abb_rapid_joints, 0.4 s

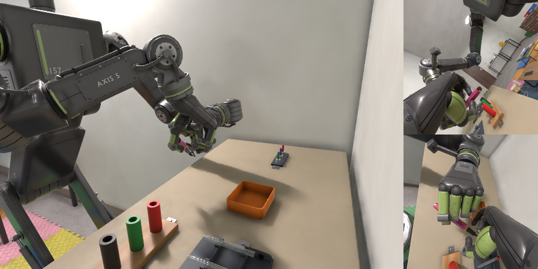R joints 57 13 -50 82 53 -90 -3, 519 -24 902, -17 -21 -96, 58 77 -27, 17, tips 17 24 107, 17 69 107, 7 43 74, -10 41 66, -22 39 60. L joints 36 12 -21 67 108 -91 -100, 470 10 908, 0 -78 -63, 40 58 -71, 6, tips 17 -29 107, 19 -55 108, 7 -44 67, -10 -42 59, -22 -41 53. Torso joints 418. Base. Camera 786 -435 1087, -47 84 -27, 88 48 -4
T_ROB_R: MoveAbsJ [57.2,12.9,-50.5,81.7,52.9,-89.7,-2.9], vmax, fine, tool0;
T_ROB_R: g_MoveTo 17.0;
T_ROB_R: Set_thumb [17.0,24.4,106.6];
T_ROB_R: Set_index [17.0,69.5,107.4];
T_ROB_R: Set_middle [6.6,43.4,74.5];
T_ROB_R: Set_ring [-9.6,40.6,66.1];
T_ROB_R: Set_little [-21.6,38.7,59.5];
T_ROB_L: MoveAbsJ [35.7,12.4,-21.0,67.1,107.8,-90.7,-100.3], vmax, fine, tool0;
T_ROB_L: g_MoveTo 5.9;
T_ROB_L: Set_thumb [17.3,-28.5,106.9];
T_ROB_L: Set_index [19.2,-54.5,107.7];
T_ROB_L: Set_middle [6.5,-44.3,66.5];
T_ROB_L: Set_ring [-9.7,-42.2,58.8];
T_ROB_L: Set_little [-21.6,-40.9,53.3];
Set_torso [417.8];
Set_base [0.0,0.0,0.0];

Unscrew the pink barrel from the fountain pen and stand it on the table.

T_ROB_R: MoveAbsJ [57.0,13.0,-50.6,81.8,52.8,-89.4,-2.9], vmax, fine, tool0;
T_ROB_R: g_MoveTo 12.4;
T_ROB_R: Set_thumb [18.0,29.4,106.6];
T_ROB_R: Set_index [18.0,64.5,107.4];
T_ROB_R: Set_middle [6.6,43.4,74.6];
T_ROB_R: Set_ring [-9.7,40.6,66.2];
T_ROB_R: Set_little [-21.5,38.7,59.6];
T_ROB_L: g_MoveTo 2.2;
T_ROB_L: Set_thumb [16.9,-29.9,105.9];
T_ROB_L: Set_index [19.7,-50.8,105.7];
T_ROB_L: Set_middle [6.5,-44.3,65.8];
T_ROB_L: Set_ring [-9.7,-42.3,58.9];
T_ROB_L: Set_little [-21.7,-40.9,52.7];
Set_base [0.0,0.1,0.0];
